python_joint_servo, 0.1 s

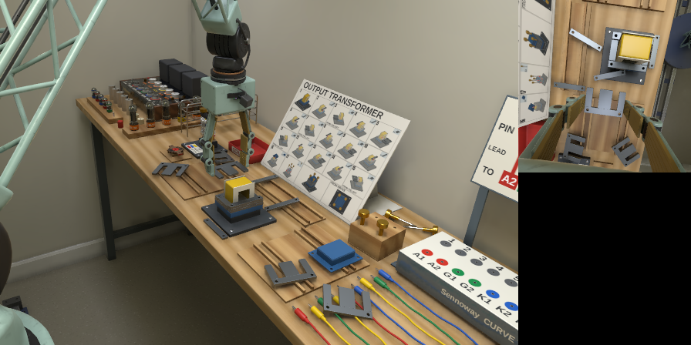R joints -36 44 98 0 37 126, 695 476 89, 2 2 -100, -100 0 -2, 95. Torso joints 149. Camera 104 -513 639, 52 73 -45, 83 -56 5
arm.servo_j([-0.620, 0.761, 1.707, 0.004, 0.646, 2.192])
arm.gripper.move(0.095)
torso.move(0.149)

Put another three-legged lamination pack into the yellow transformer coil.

arm.servo_j([-0.601, 0.720, 1.802, 0.000, 0.617, 2.176])
arm.gripper.move(0.090)
